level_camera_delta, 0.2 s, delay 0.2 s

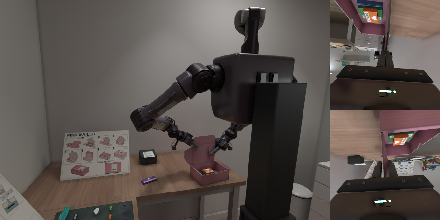R 329 465 1122, -76 58 -30, 37 0 -93, 19. L 216 403 1078, 76 57 30, -37 0 93, 2. Base. Camera 602, 0 15 99, 100 -2 0

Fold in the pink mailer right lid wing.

R501501500500500500489 L501501500500500500498 B500500500
